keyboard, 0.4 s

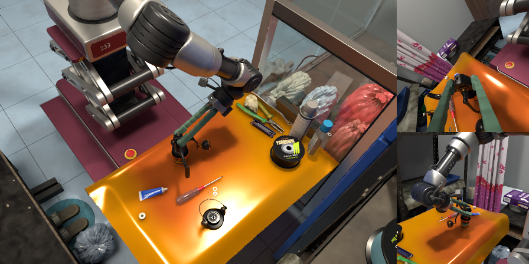R -19 790 541, -70 55 -46, -22 45 87, 41. Camera 909, 3 82 58, 100 -4 0

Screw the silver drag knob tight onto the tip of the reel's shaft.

> a2 r4 w1 q13 j1 x9
